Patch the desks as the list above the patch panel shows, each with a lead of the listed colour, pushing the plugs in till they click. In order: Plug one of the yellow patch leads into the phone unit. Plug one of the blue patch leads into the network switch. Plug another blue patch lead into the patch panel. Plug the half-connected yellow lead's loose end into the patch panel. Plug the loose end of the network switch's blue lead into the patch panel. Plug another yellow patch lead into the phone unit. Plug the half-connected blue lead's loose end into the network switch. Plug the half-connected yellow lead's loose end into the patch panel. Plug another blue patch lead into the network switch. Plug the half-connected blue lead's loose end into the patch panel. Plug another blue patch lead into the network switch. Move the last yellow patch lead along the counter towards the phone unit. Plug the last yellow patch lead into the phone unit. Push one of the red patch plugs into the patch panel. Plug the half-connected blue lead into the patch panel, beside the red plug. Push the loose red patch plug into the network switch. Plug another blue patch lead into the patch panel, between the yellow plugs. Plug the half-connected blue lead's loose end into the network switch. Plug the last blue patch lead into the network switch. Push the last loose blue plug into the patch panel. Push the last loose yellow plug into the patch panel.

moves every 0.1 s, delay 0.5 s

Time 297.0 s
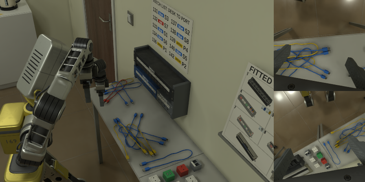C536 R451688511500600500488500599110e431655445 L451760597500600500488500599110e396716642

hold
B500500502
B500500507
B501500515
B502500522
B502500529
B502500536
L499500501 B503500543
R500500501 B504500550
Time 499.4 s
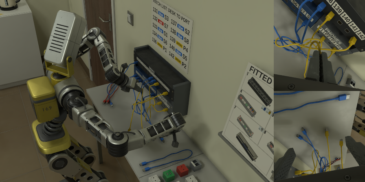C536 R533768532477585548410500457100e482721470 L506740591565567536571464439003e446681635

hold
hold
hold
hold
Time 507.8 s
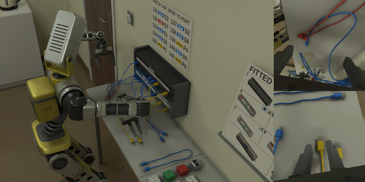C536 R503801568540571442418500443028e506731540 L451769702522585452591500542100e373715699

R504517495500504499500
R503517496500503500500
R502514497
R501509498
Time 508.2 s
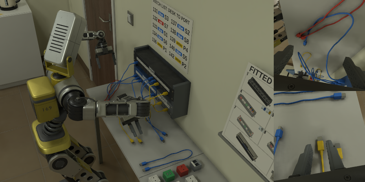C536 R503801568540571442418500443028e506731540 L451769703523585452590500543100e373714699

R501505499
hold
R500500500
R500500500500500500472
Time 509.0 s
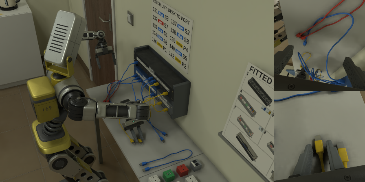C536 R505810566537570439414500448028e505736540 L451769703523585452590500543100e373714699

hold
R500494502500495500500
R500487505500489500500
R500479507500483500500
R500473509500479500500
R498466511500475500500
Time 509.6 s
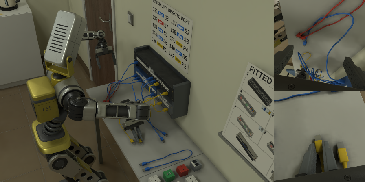C536 R505810566537570439414500448014e505736540 L451769703523585452590500543100e373714699

R497461513500473500500
R496456513500472500500
R494453512500472500500
R494452513500472500500
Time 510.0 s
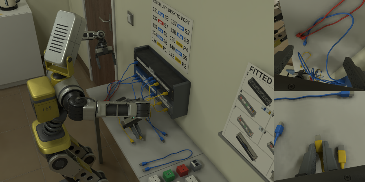C536 R505804568548570447426500433014e506732540 L451769703523585452590500543100e373714699

R495453514499472500500
R499455518500472500500
R503458521500472500500
R508461524500472500500e492472467
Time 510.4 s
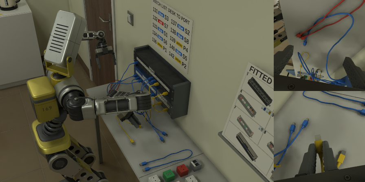C536 R504786574565570471459500409014e507720538 L451769703523585452590500543100e373714699

R513465527500473500500e492479465
R520473526500477500500e493490469
R527484524500482500500e496499477
R533497523501489500500e500506489
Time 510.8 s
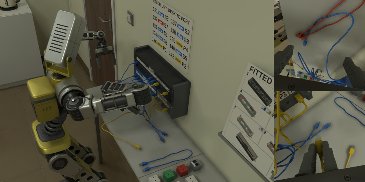C536 R502766580571570500500500400014e506704530 L451769703523585452590500543100e373714699

R535510521501494500500e504512499
R532522520e506514511
R525529519
R514530517
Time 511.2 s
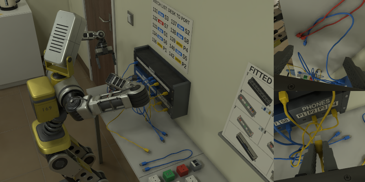C536 R509753591566571525536500407014e503695516 L451769703523585452590500543100e373714699

R506529513
R501524508
R499517505
R499509502
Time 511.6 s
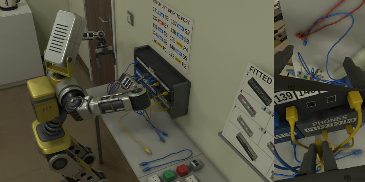C536 R523758601564570531544500410014e504699515 L451769703523585452590500543100e373714699

hold
R499502500
hold
hold
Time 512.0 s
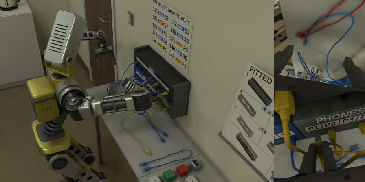C536 R525768606564570531543500410014e506706522 L451769703523585452590500543100e373714699

hold
hold
hold
hold
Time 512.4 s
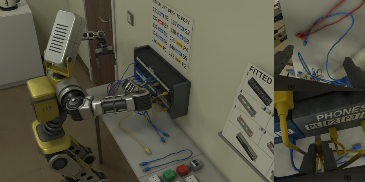C536 R525769606564570531543501410014e507707523 L451769703523585452590500543100e373714699

hold
hold
hold
hold
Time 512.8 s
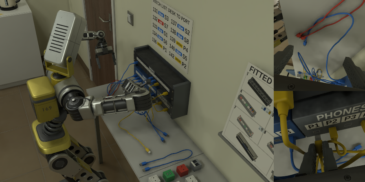C536 R525769606564570531543501410014e507707523 L451769703523585452590500543100e373714699

hold
hold
hold
hold
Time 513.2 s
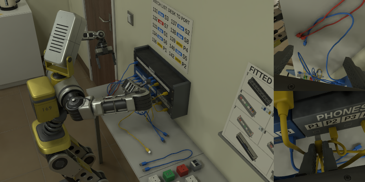C536 R525769606564570531543501410014e507707523 L451769703523585452590500543100e373714699

hold
hold
hold
hold
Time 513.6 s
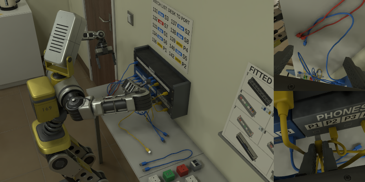C536 R525769606564570531543501410014e507707523 L451769703523585452590500543100e373714699

hold
hold
hold
hold
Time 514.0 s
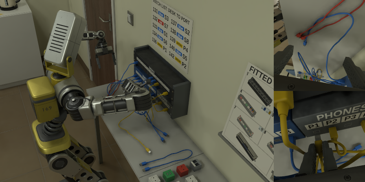C536 R525769606564570531543501410014e507707523 L451769703523585452590500543100e373714699

hold
R502503502499500500500
R505503503498500501500
R506503504
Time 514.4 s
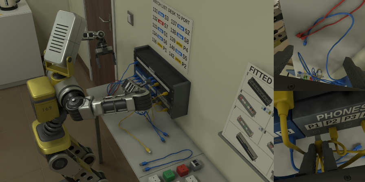C536 R525769606564570531543501410014e507707523 L451769703523585452590500543100e373714699

R507502504
R508501504500500500500
R509500504
R512501505
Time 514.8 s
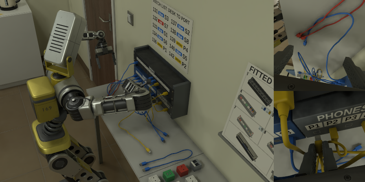C536 R526770607564570531544500410014e507707523 L451769703523585452590500543100e373714699

R514502506e500499504
R513502506 L501501501
R514502506
hold
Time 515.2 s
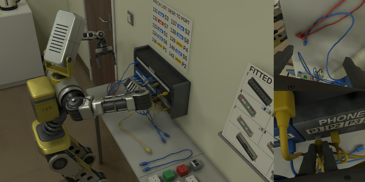C536 R528770608563571530544499410014e507707525 L451768703523585452590500543100e373714699

hold
R507502503
R504502502
R503502501
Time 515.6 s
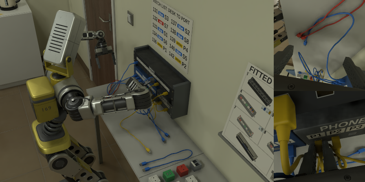C536 R530770609563572530544499410014e507707526 L451768703523585452590500543100e373714699

hold
hold
R501501500
hold
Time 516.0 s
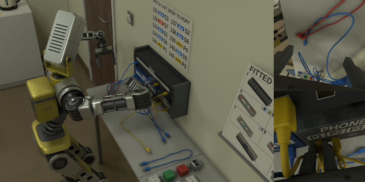C536 R530770609563571530544499410014e507707526 L451768703523585452590500543100e373714699

hold
hold
R500500500
hold
hold
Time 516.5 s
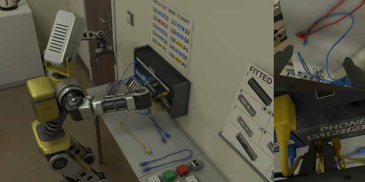C536 R530770609564571531544499410014e507707525 L451769703523585452590500543100e373714699

hold
R500500500500500500510 L500500500500501500460
R500500500500500500509 L498500499501505501460
L496501497503510501460
R500497499 L494501496504516501464
R497491498 L491501496506521502500
R490483494499502501500 L490501496507524502500
R482476489498504503505 L489501495507526501500
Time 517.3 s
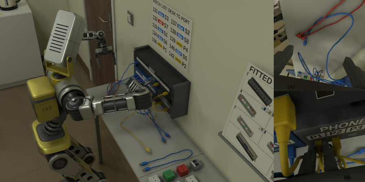C536 R530770609564571531544500410023e507707525 L451769703523585452591500542095e374714699

R474473482497509507500 L489501495507528500500
R468472477496513510500e494478496 L490501496508528499500
R463473473496516514500e492476497 L490500496508527498500
R460476470496519516500 L490500496507527497500
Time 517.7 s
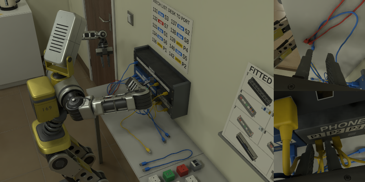C536 R529768609564571531544499410023e507706524 L448769701510588454598500521028e376713700

R462479468497521518500 L492501497507527497500
R467481467498522518500 L494503496507528497500
R478485463499522519500 L497504496506528496500e496496499
R489490460500521519500 L499505496505527495500
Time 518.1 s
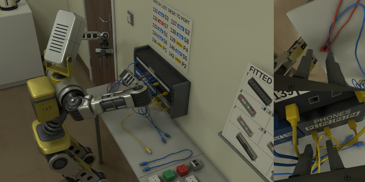C536 R519757601560577520533499406028e505699522 L444769699493593463598500480028e379712700

R501495456502521518500 L502505495505527494500
R511498454503521518500e490514451 L504506495505527494500
R516501453505521518500 L504507495504527493500
R518502454506521517500 L504507494503527493500
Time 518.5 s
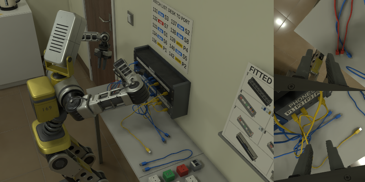C536 R504747588542591502504500400028e502692518 L440770698485597479582500443028e377712699

R519507457507521516500 L505507494502527493500
R521512462508521515540 L506507494501527493500
R524519467509521514540 L505507494500528492500
R525524471511521513540 L505506493500528492500
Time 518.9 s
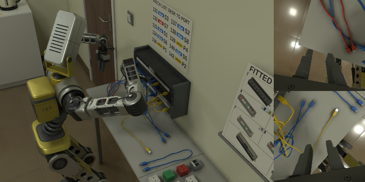C536 R503745570516599496473500404028e499696500 L441772696487599493552500414028e376711699

R526528473512520512532 L505507492499527492500
R528530475513520511500 L505507492498527492500
R527529477513519510500 L505506492498527493500
R524526480512518508500 L505506492497527493500
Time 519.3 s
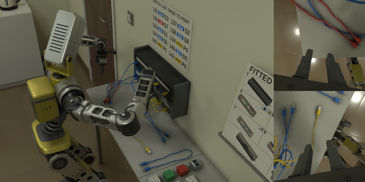C536 R512747551491599506444500417042e492706482 L443775693496600500513500401028e374713699

R520520484509514505500 L505506491496528493500
R515514488507510503500 L504507491495528494500
R508507494 L503506491495527494500
R502503498501502500500 L503506491494527494500
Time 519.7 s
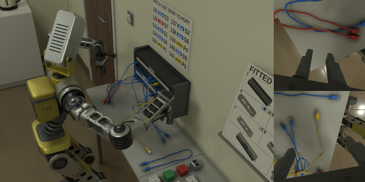C536 R523759539477593528422500438100e485715473 L445778690508600498472500404028e370715699

R500500501 L503506491494528495500e507497500
Re499499500 L503506491493528496500
L502505490493528497500
L500506490493528498500
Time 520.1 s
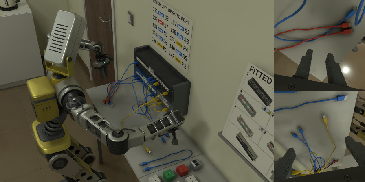C536 R532768532477585547410500456100e482718470 L447781686514598488435500424028e368717699

L499506490493528498500
L499505490492527499500
L497506488492526500500
L497509485493524500500
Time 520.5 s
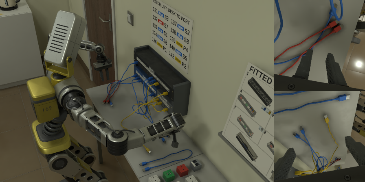C536 R533769532478585548410500457100e482719470 L449783682514595473410500456028e370717699

L497513480495519500500
L498518476497514501524
L499523476498508501500
L499525480
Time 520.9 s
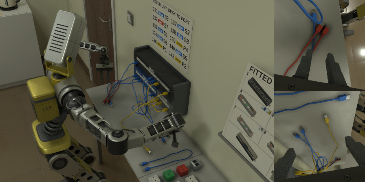C536 R533768532478585548410500457100e482718470 L448786678502591459400500496028e378717700

L499522487
L500516493
L500508498
L500503500
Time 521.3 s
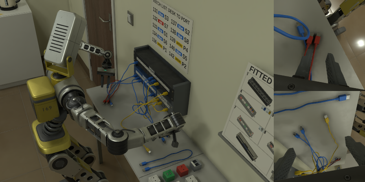C536 R533768532478585548410500457100e482718470 L447791670488588453403500525037e386719700

hold
hold
L503500507501501499460
L505502512503501499460
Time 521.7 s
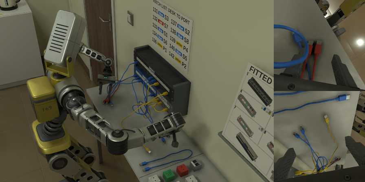C536 R533768532478585548410500457100e482718470 L447801663487587453404500527052e390722700

L505508512503501499472
L503515507503500499500
L501518502
L500517499
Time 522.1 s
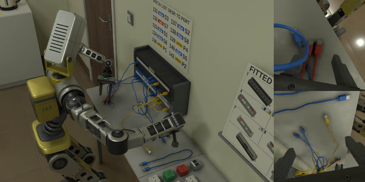C536 R533768532478585548410500457100e482718470 L448802664487587453404500528037e390723700

L500513498
L499509498
L499505499
L500502500500500500532
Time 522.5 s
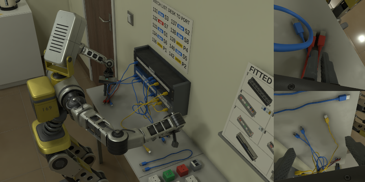C536 R533768532478585548410500457100e482718470 L449806668488589457404500528008e392724700

hold
hold
hold
hold
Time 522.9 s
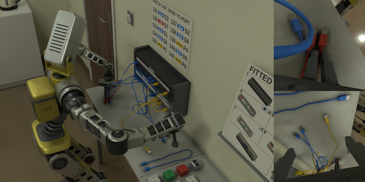C536 R533768532478585548410500457100e482718470 L449811667488589457404500528008e393726699

hold
L500500500500500500496
L499500496
L497500492500500500494e502496500
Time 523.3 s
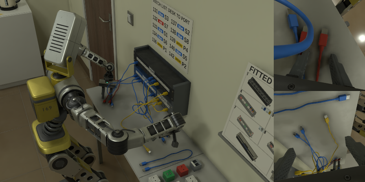C536 R533768532478585548410500457100e482718470 L449811667488589457404500528040e394726699

L496500489e502496500
L496499487500500500494
L496500488
L497500490
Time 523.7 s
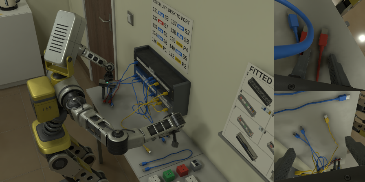C536 R533768532478585548410500457100e482718470 L449811666488589457404500528036e393726699

hold
hold
L500500500
L500500500500500500476
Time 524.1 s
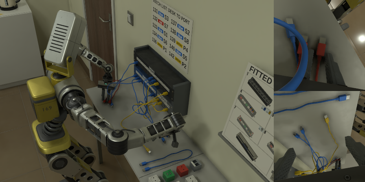C536 R533769532478585548410500457100e482718470 L447811662488589457404500528024e394725699

hold
hold
hold
hold
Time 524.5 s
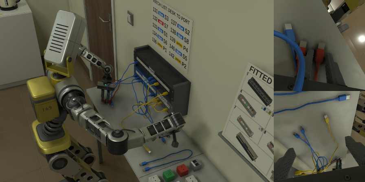C536 R533768532478585548410500457100e482718470 L447811660488589457404500528024e394725699

hold
hold
L499495503500497500500
L497489506500493500500
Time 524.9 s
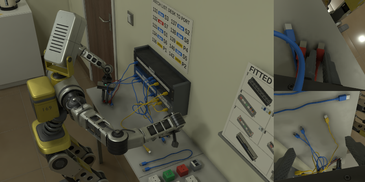C536 R533768532478585548410500457100e482718470 L447811660488589457404500528014e394725699

L495481509499488500500
L495476511499485500500
L495471512499482500500
L496468510500480500500
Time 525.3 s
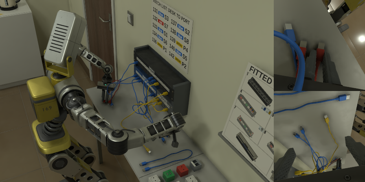C536 R533768532478585548410500457100e482718470 L447811660488589457404500528014e394725699

L499465506500477500500
L502463501499475500500
L504461496499474500500
L506459493499473500500
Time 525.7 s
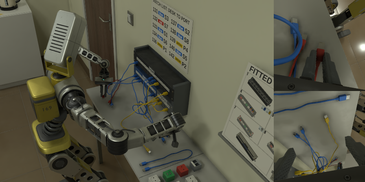C536 R533768532478585548410500457100e482718470 L445802664497589455400501509014e384722700

L508459491499472500500
L509460491499472500500
L512463491499472500500
L514467490499472500500
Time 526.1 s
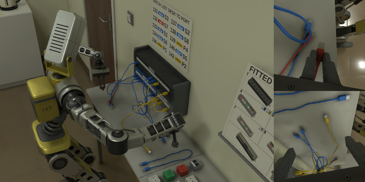C536 R533769532478585548410500457100e482718470 L445787666513589456404501473014e370720699

L517471488499472499500
L519473487500472499500e518485503
L520474487500472500500
L521475488499471500500
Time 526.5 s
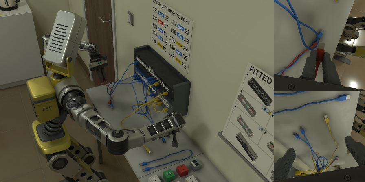C536 R533768532478585548410500457100e482718470 L449767662532588466426501433014e361718697

L521476488499471499500
L521475489500472499500
L524476493500472499500
L529477498500473499500e541468490
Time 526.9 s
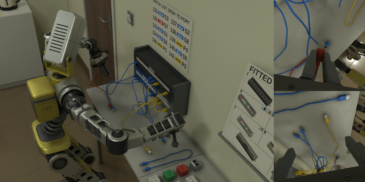C536 R533768532478585548410500457100e482718470 L457755657544588482459501409014e368712698

L535478505500474499500
L538480510500476499500
L538487513500480499500
L535495514500485499500
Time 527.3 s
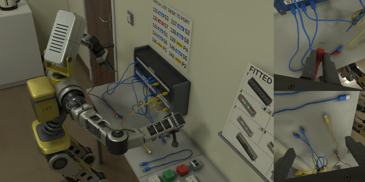C536 R533768532478585548410500457100e482718470 L465745653549587499495501400014e380705698

L530504512500491499500
L525512510500495500500
L521515509e514503496
L517516508
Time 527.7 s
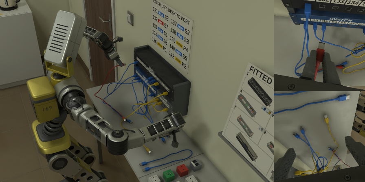C536 R533769532478585548410500457100e482718470 L480737655547587516532501405014e397693693

L513513506
L509510504
hold
L501501501
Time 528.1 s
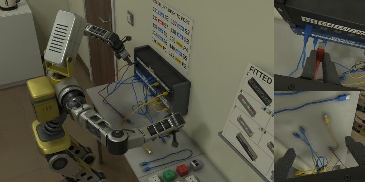C536 R533768532478585548410500457100e482718470 L493739660544587522544501410014e408692690

hold
hold
hold
hold
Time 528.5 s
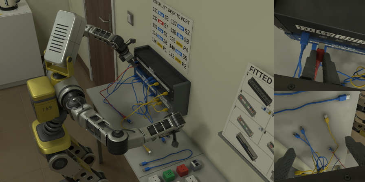C536 R533769532478585548410500457100e482718470 L498744662544587522543501410014e412694689

hold
hold
hold
hold
